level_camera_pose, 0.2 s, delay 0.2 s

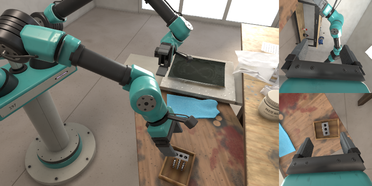R 107 527 345, 47 86 -18, -36 0 -93, 80. L 93 449 654, -32 0 -95, 0 -100 0, 94. Camera 680, 0 68 73, 100 0 0
R527632336547586482464500407080 L523612413468500405500400500094

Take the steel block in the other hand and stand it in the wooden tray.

R524626337547586482464500407080 L523612413468500405501400500094
